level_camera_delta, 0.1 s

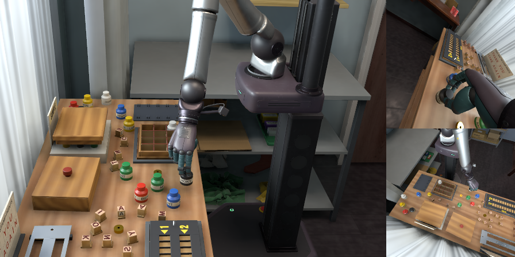R 22 819 1184, 1 100 0, -22 0 -98, 18, tips 15 30 124, 23 63 125, 6 63 125, -10 40 59, -21 40 53. Base. Camera 1693, 2 50 87, 100 -5 0

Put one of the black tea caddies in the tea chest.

R493468537500522500485t501516495i499491497m500493497r500500499l500500499 B500500500
